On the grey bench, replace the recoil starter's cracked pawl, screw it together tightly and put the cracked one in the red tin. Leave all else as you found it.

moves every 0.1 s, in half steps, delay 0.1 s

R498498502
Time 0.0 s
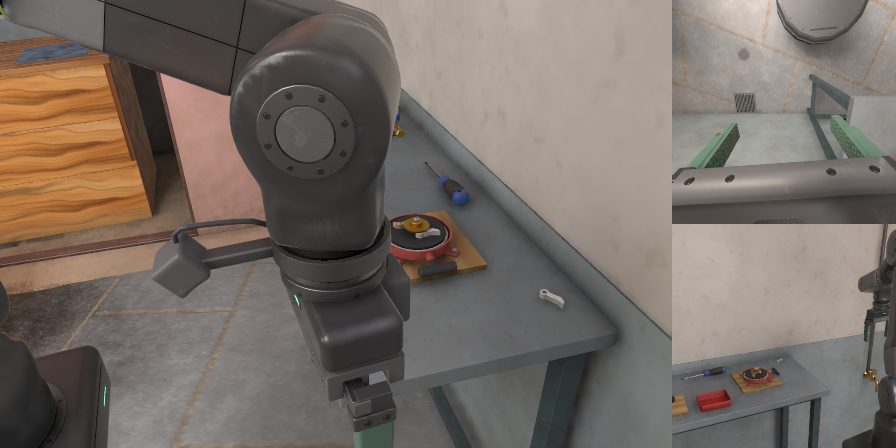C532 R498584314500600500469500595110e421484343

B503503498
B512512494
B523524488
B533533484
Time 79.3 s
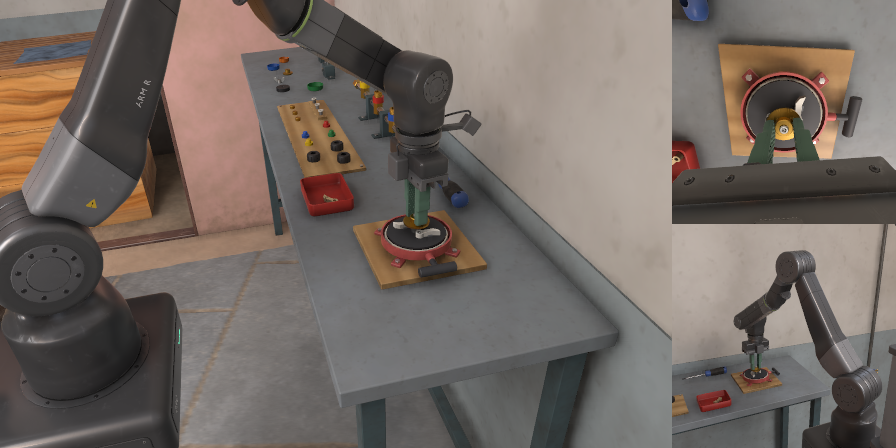C532 R527622440500600500535500406021e462502415

R498500498500500500509
hold
hold
hold
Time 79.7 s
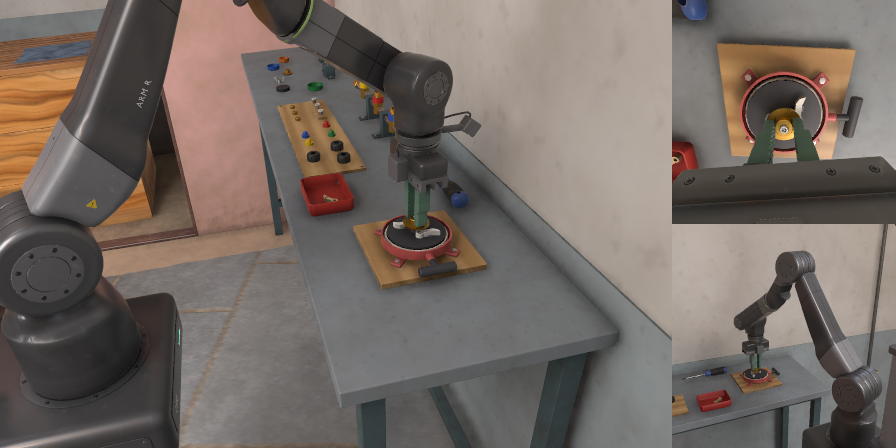C532 R527623440500600500535500406021e463502415

hold
R498504500
R498512500
hold
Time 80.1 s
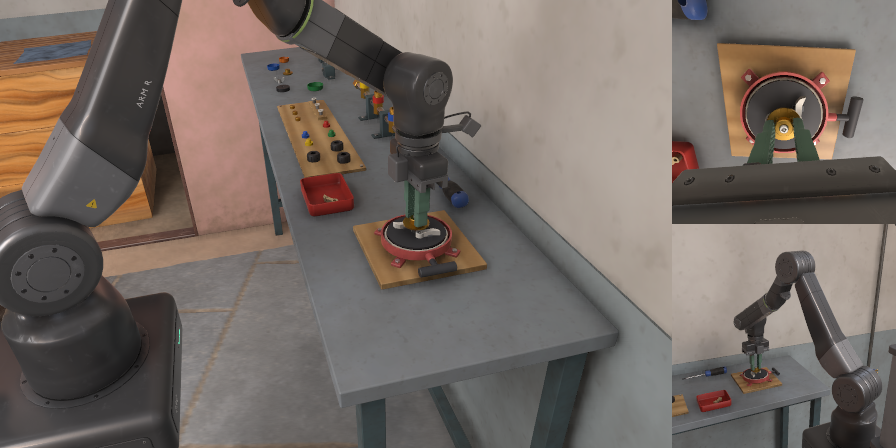C532 R527623440500600500535500406021e463502415

R500502498
hold
hold
R498500498500500500510
R498500500500500500506
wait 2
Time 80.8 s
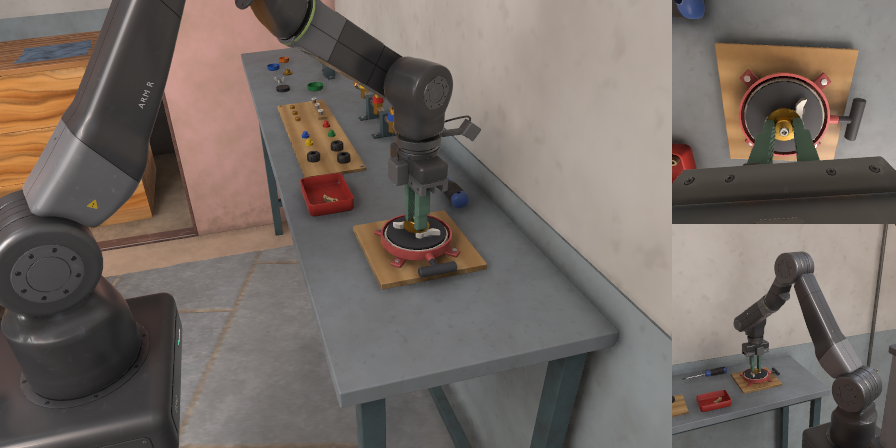C532 R527624440500600500535500406021e463503416

hold
R498500498
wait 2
R498496500
R498486498
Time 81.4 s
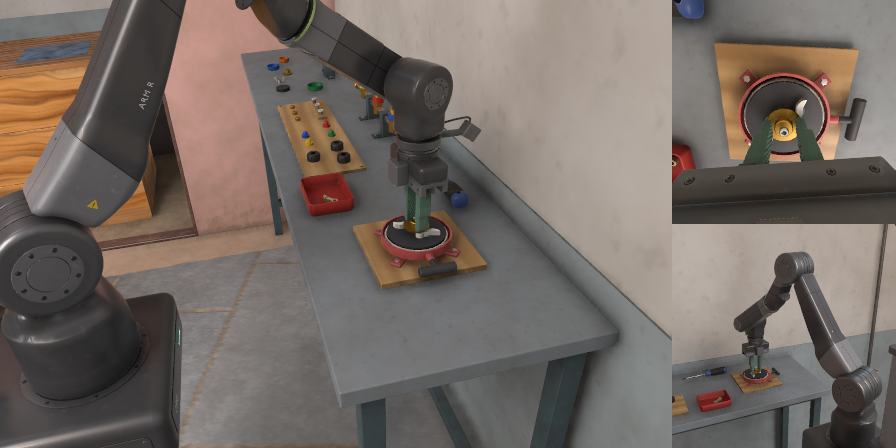C532 R527625440500600500535500406027e464503416

R498478498
R498484498
hold
hold
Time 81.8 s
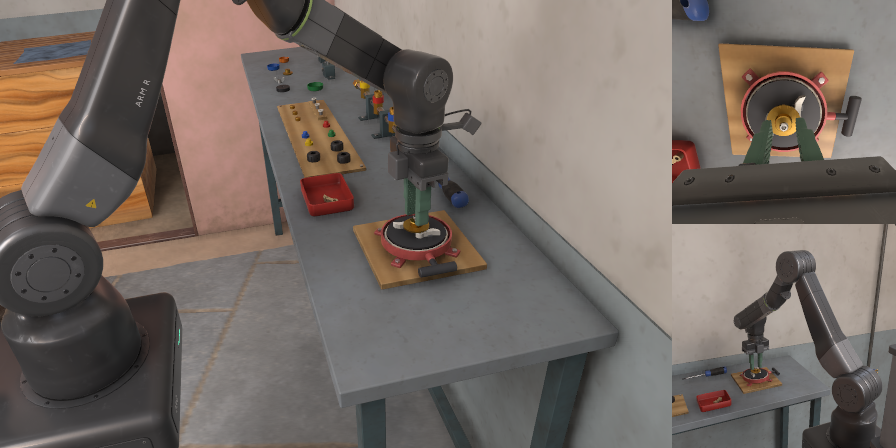C532 R527622440500600500535500406027e462502415

R498498498500500500480
hold
hold
R498500500
hold
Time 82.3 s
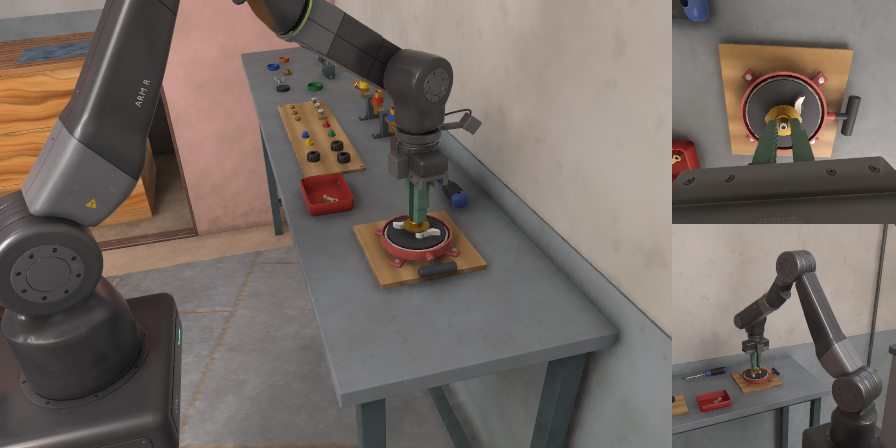C532 R527622440500600500535500406010e462502415

hold
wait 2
R500500498500530500500
R500500498500562500500
R500500498500586500500
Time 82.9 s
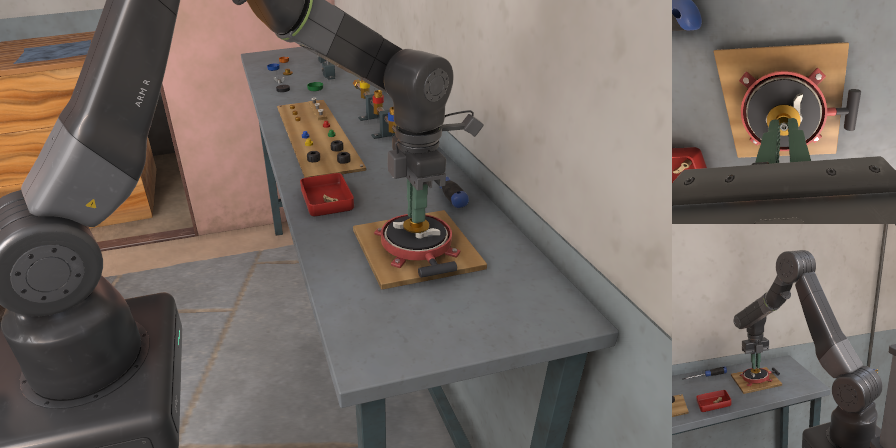C532 R527622440500600500513500401010e462502415

R500500498500606500500
R498500498498614500500
R498500498498614500500
R498500498500614498500
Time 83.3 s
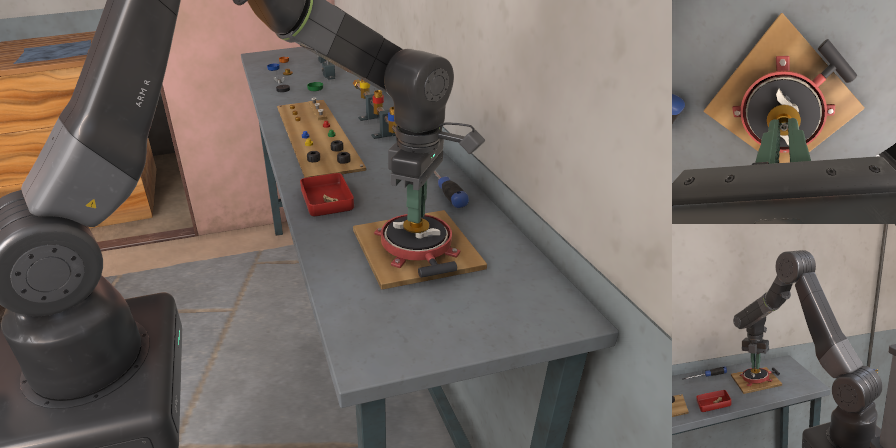C532 R527622440500600500444500417010e462502415

R498500498500614498500
R498500498500614500500
R498500498500614502500
R498500498500616500500
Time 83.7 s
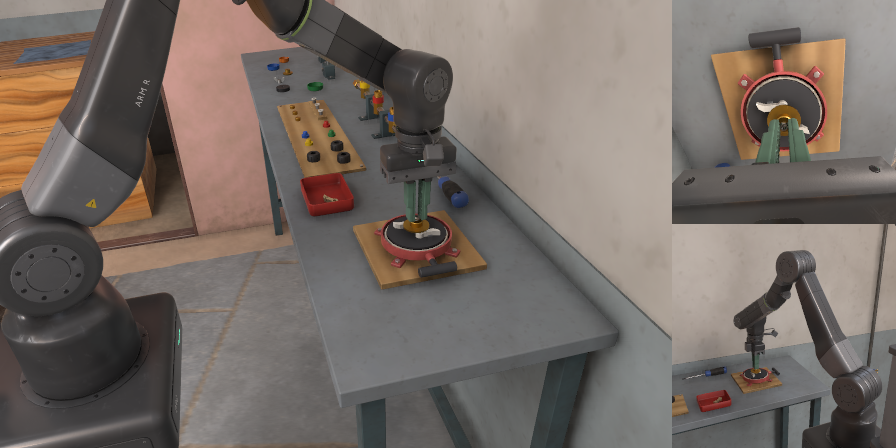C532 R527622440500600500400500501010e462502415

R498500498500616500500
R498500498500614500500
R498500498500614500500
R498500498500614500500
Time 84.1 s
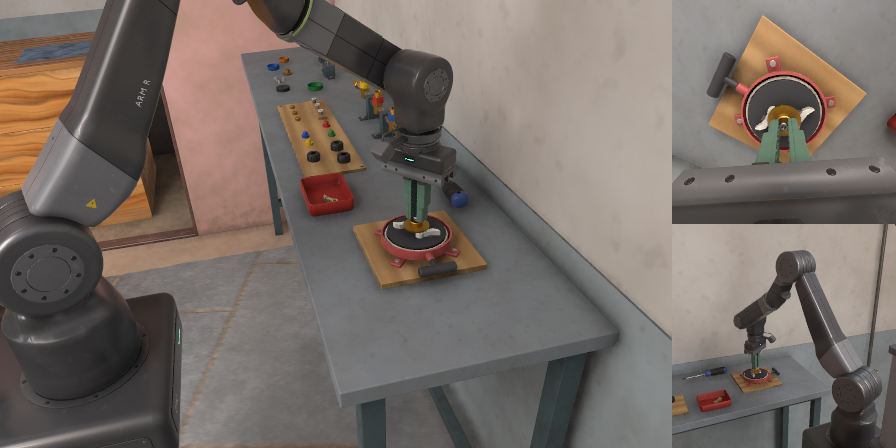C532 R527622440500600500429500571010e462502415

R498500498500614500500
R497500497500614500500
R497500497500614500500
R498500498500614500500
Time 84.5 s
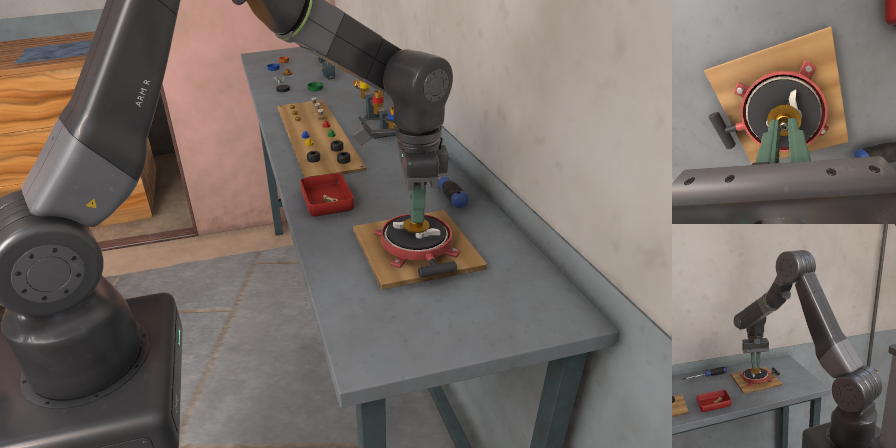C532 R527622440501600500509500600010e462502415

R498500500500614500500
R498500500500614500500
R498500500500614500500
R498500500502614500500
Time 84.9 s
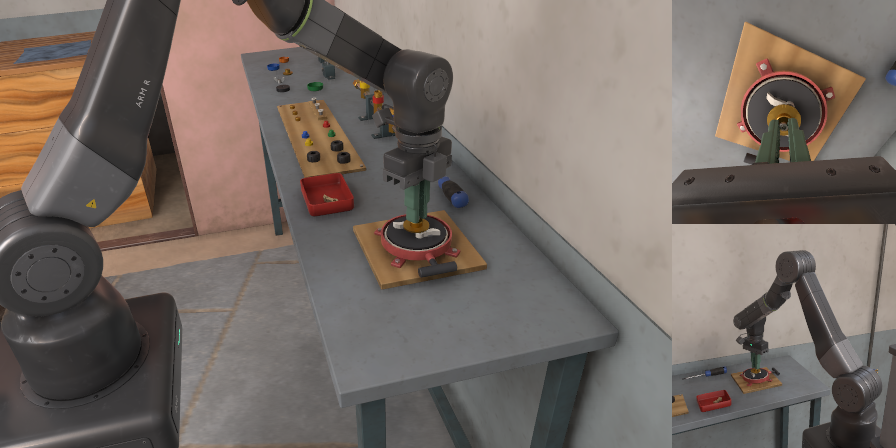C532 R527622440500600500583500556010e462502415

R498500500502614500500
R498500500500614500500
R498500500500610500500
R498500500500594500500
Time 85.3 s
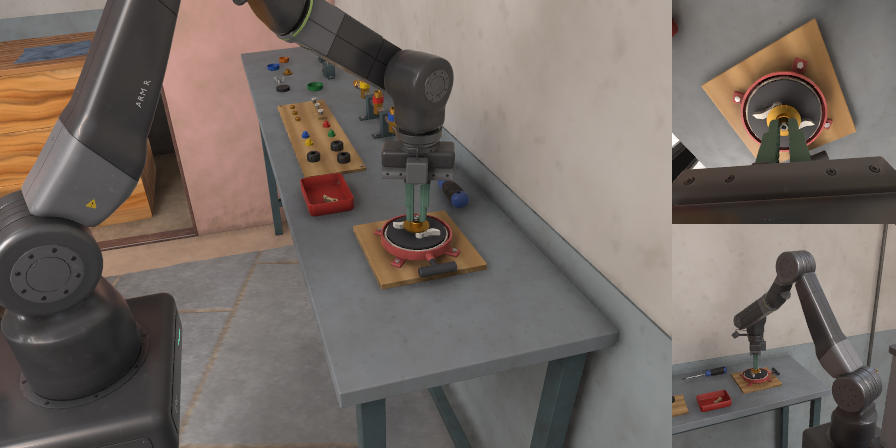C532 R527622440500600500596500473010e462502415

R498500500500574500507
R498500500500542500500
hold
hold
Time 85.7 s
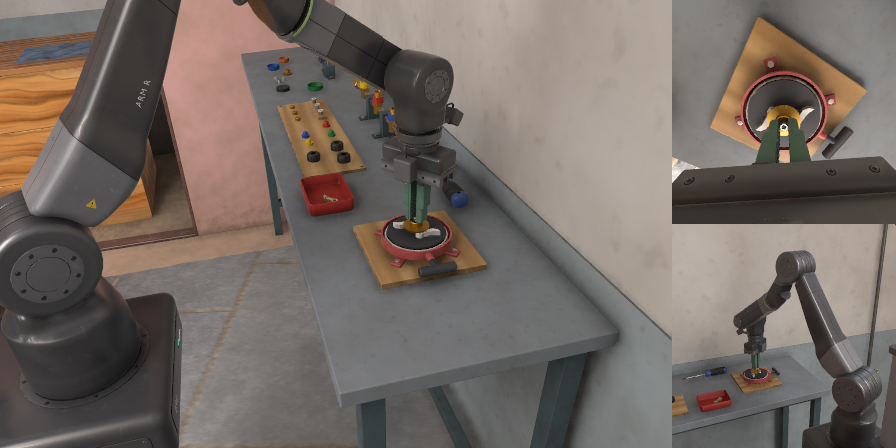C532 R527622440500600500575500434010e462502415

hold
hold
R498498498500494498500
R498498498500470498500
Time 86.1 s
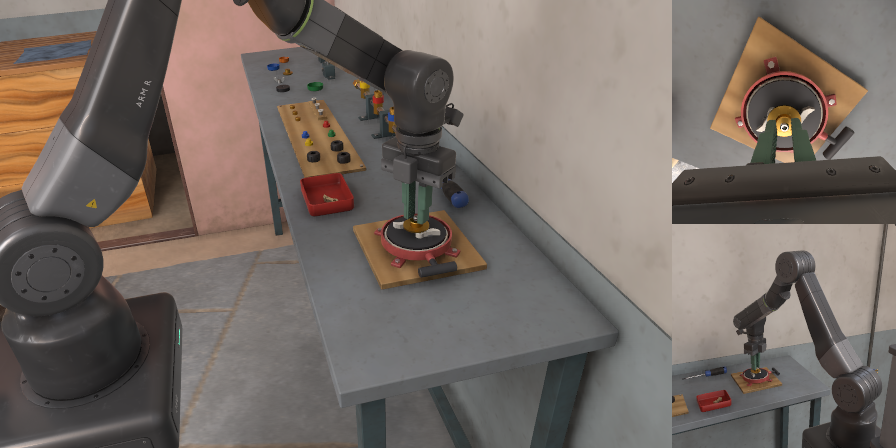C532 R527622440500600500575500434017e463502415

R498496498500442500500
R500498498500414500500
R500498498500396500500
R498498500500388500500
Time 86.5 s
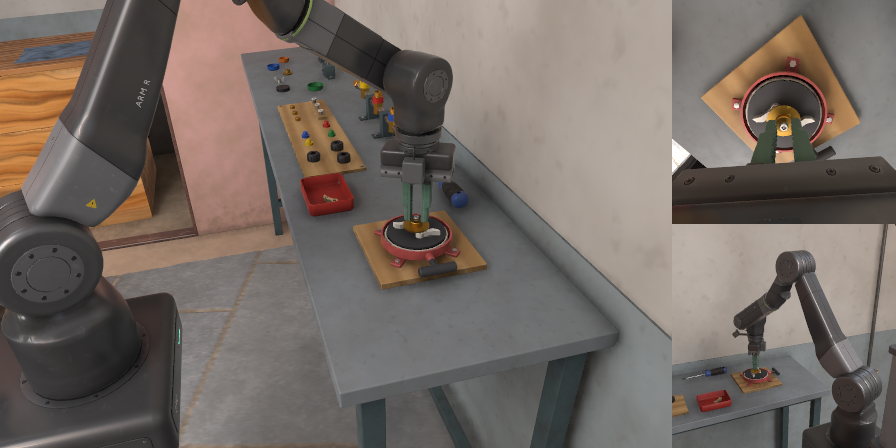C532 R527622440500600500600500491017e462502415

R498498500500386500500
R498500498500386500500
R498500498500386500500
R498498498500386500500
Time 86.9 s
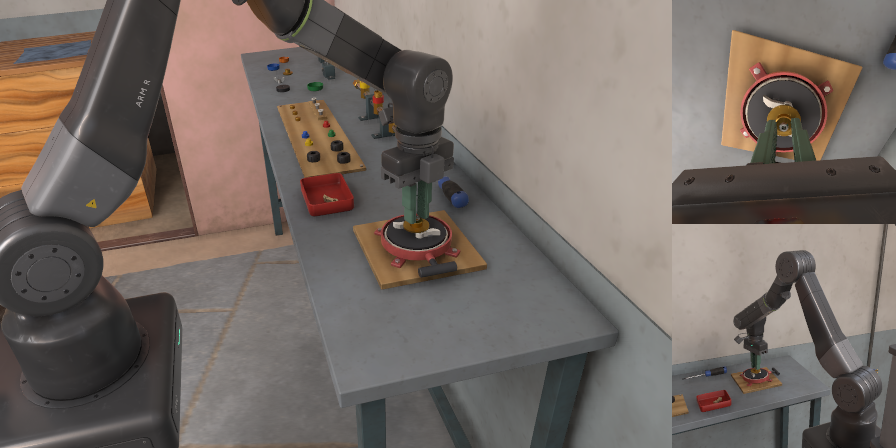C532 R527622440500600500578500562017e462502415

R498498500500386500500
R498498500500386500500
R498498498500386500500
R498498498500386500500
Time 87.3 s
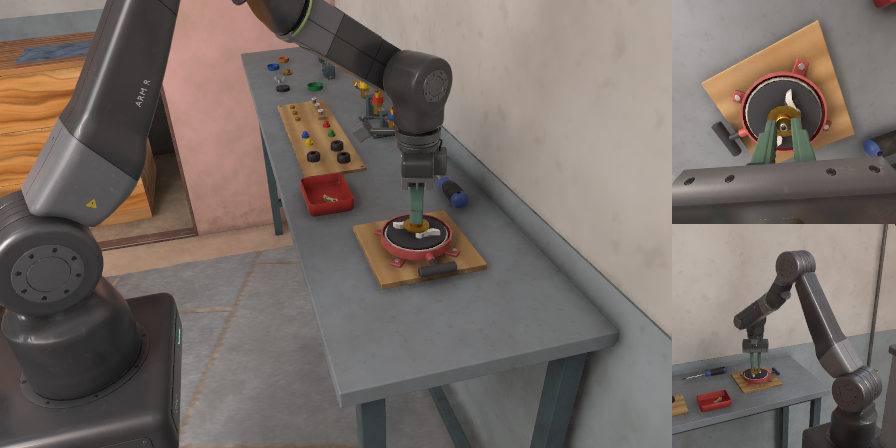C532 R527622440500600500491500600017e462502415

R498498498500386500500
R498498500500386500500
R498500500500386500500
R498500498500384500500
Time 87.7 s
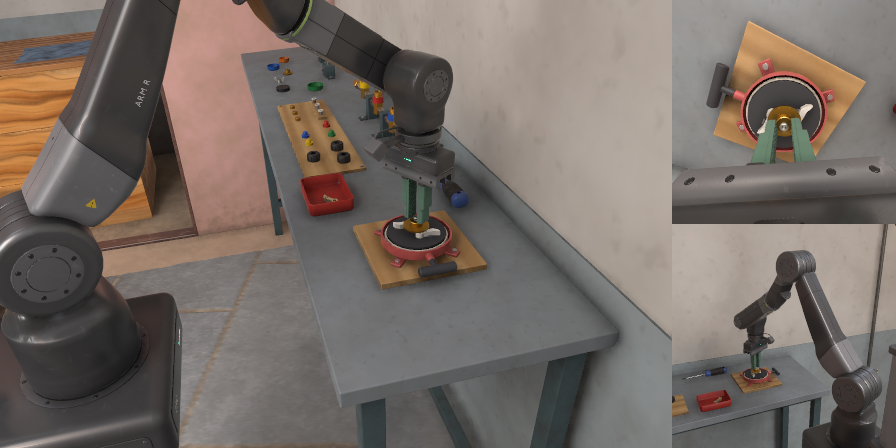C532 R527622440500600500418500557017e462502415

R498498498500384500500
R498498498500386500500
R498498500500386500500
R498498500500386500500
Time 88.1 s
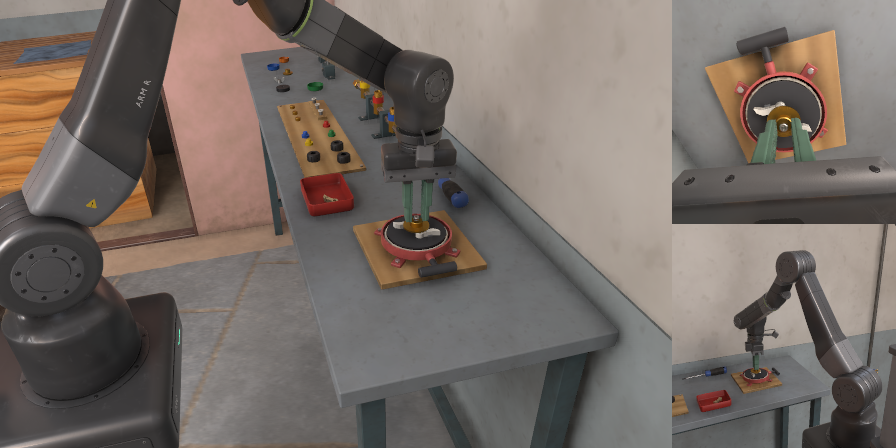C532 R527622440500600500404500472017e462502415

R498498498500386500500
R498500498500386500500
R498500498500386498500
R498498500502386498500
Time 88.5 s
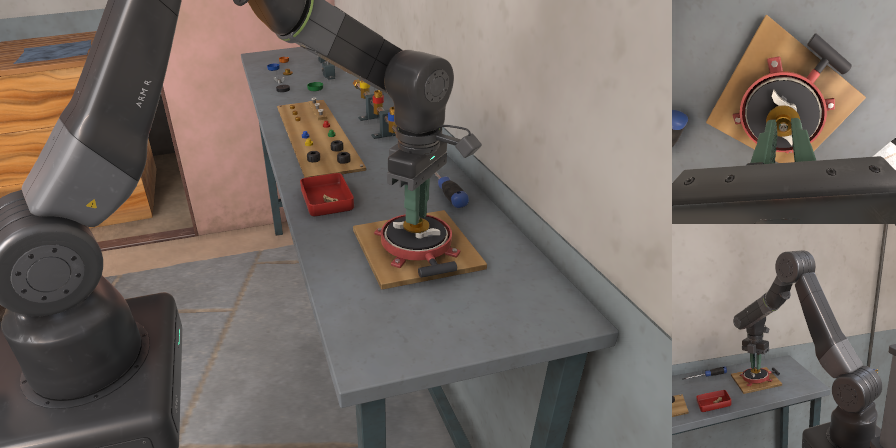C532 R527622440500600500450499413017e463502415

R498496500500390500500
R500498498500406500500
R500500498500428500491
R498500498500460500500
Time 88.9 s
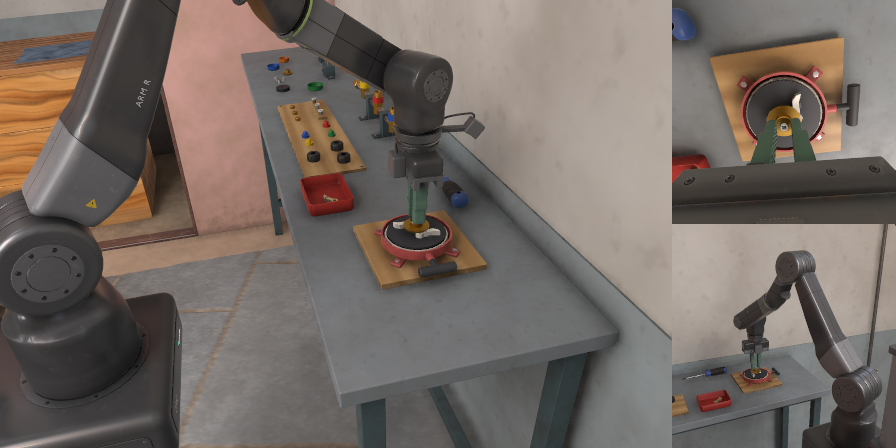C532 R527622440500600500529500404017e462502415

R498498500500486500500
hold
hold
R498498498500500500497
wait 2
R498498498500530500500
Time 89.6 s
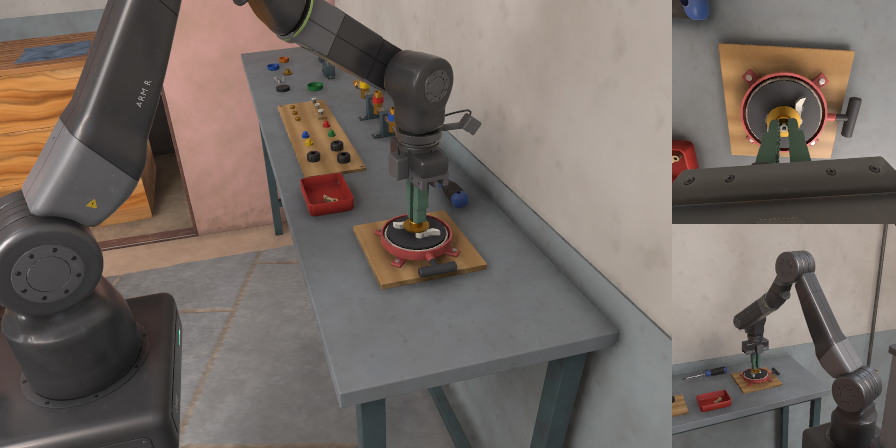C532 R527622440500600500536500407010e462502415

R498498498500562500500
R498498498500588500500
R498498498500606500500
R498498498500612500500
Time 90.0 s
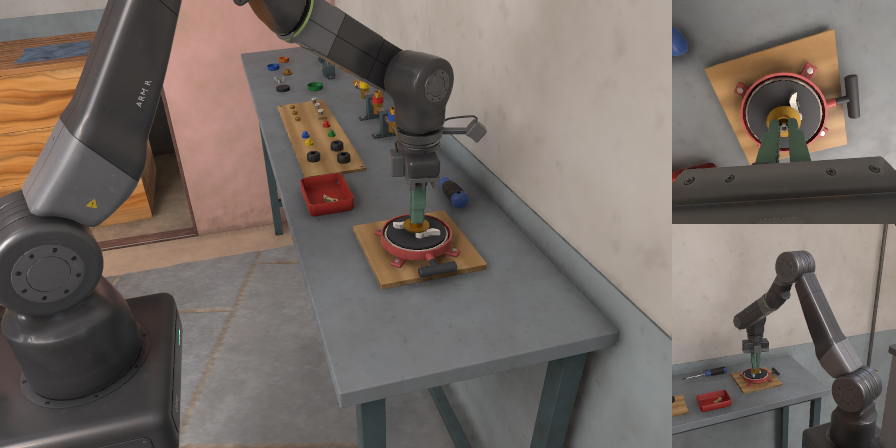C532 R527622440500600500484500401010e463502415

R498498500500614500500
R498498500500614500500
R498498500500614500500
R498498500500614500500
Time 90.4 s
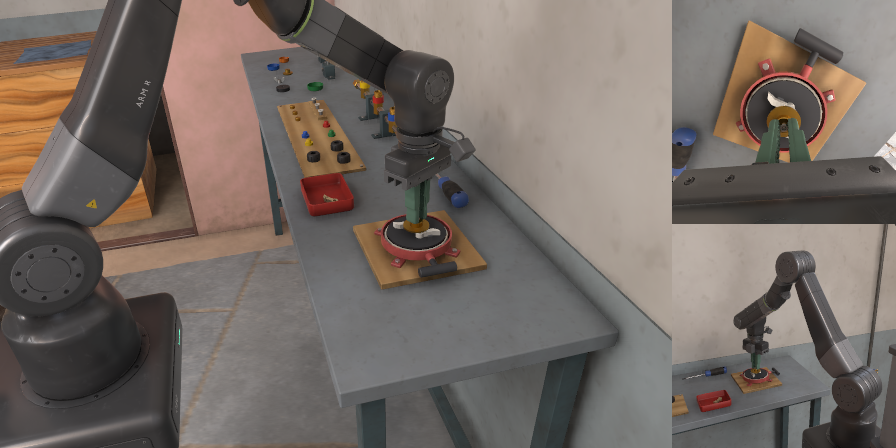C532 R527622440500600500420500440010e463502415

R498498500500614500500
R498498498500614500500
R498498498500614500500
R498498500500614500500
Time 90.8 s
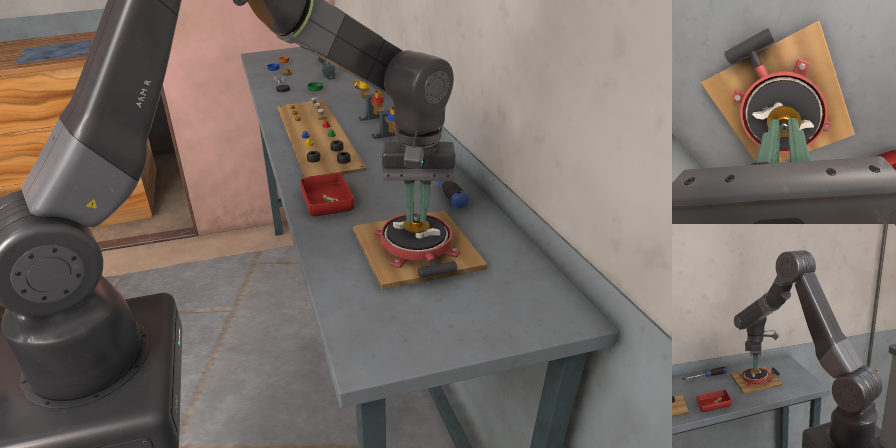C532 R527622440500600500403500523010e462502415

R498498500500614500500
R498498500500616500500
R498498498500616500500
R498498498500614500500
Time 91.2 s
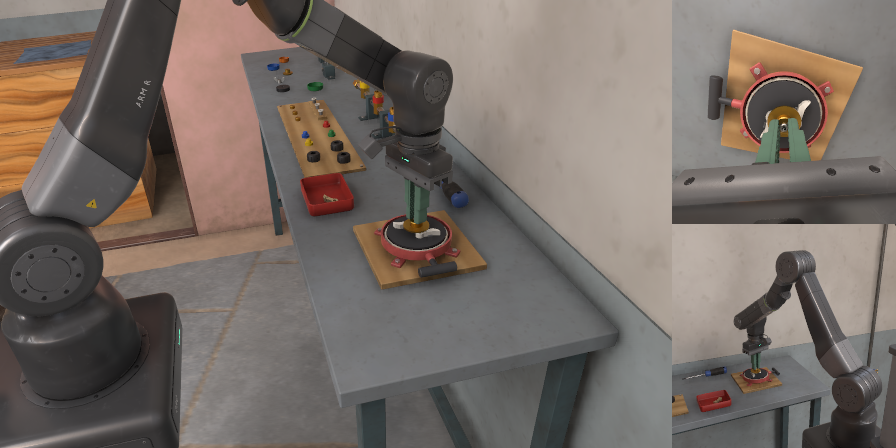C532 R527622440500600500456500590010e462502415

R498498498500614500500
R498498498500614500500
R498498498500614500500
R498498498500614500500
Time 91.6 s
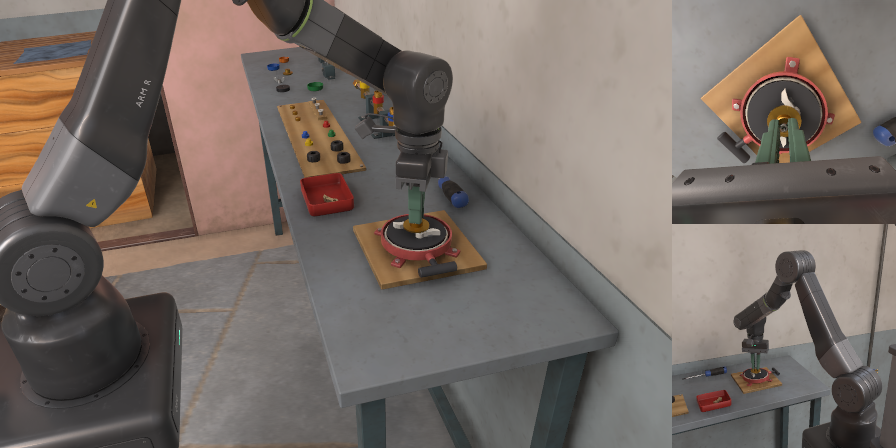C532 R527622440500600500551500586010e462502415

R498498498500614500500
R498498498500614500500
R498498498500614500500
R498498498500614500500
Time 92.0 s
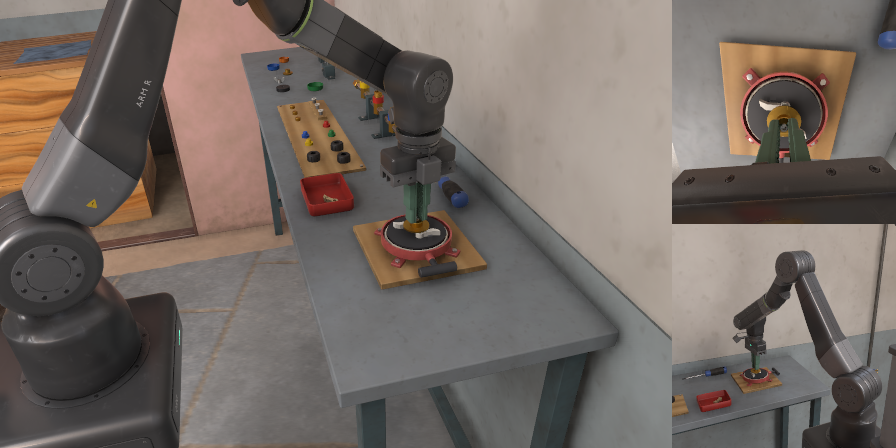C532 R527622440500600500596500527010e462502415

R498498498500612500500
R498498498500596500500
R498498498500572500507
R498498498500540500500
